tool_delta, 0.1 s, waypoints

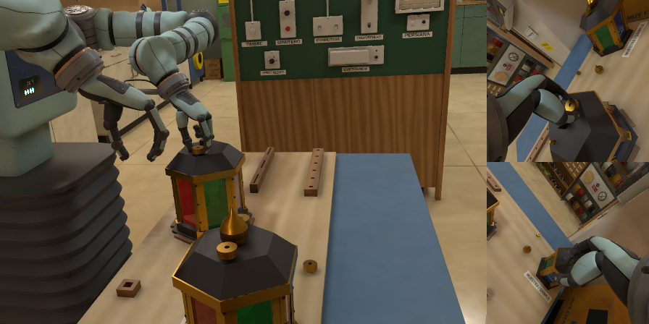R -162 203 610, 0 100 0, 100 0 -6, 28, tips 13 19 104, 18 59 105, 3 59 105. L -113 291 869, 0 100 0, -85 0 53, 13, tips 12 -22 104, 12 -58 106, 5 -37 59. Base. Camera 491, -3 35 94, 100 8 0

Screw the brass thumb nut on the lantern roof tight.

R499500500500500501499t500500500i501500500m500500500 L500500502500499500487t499490498i501511498m500500500 B500500500
